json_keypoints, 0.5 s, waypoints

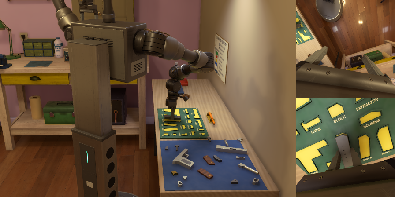R 421 -178 30, -1 0 -100, -91 -40 1, 30. L 366 430 577, 0 0 -100, 0 100 0, 110. Base. Camera -1204 -1049 863, 78 51 -36, 54 -84 0
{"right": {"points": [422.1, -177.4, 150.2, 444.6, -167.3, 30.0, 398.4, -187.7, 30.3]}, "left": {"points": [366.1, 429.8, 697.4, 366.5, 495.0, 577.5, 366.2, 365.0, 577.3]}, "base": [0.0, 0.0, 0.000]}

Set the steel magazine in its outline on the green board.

{"right": {"points": [421.7, -177.6, 144.0, 441.1, -168.8, 24.0, 402.0, -186.1, 24.1]}, "left": {"points": [365.5, 429.0, 697.7, 365.9, 494.3, 577.8, 365.6, 364.3, 577.6]}, "base": [-0.1, 0.0, 0.001]}
